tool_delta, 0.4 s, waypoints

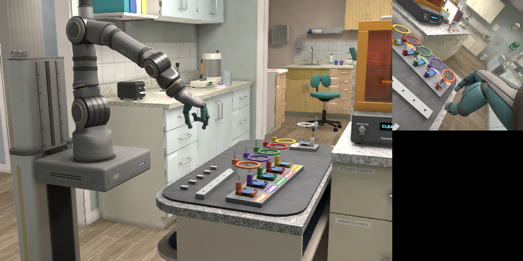R 0 241 1299, 6 99 15, 92 0 -39, 19, tips 13 17 104, 13 61 105, 5 37 62. Base. Camera 481, 0 19 98, 100 1 0

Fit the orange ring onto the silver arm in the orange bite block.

done
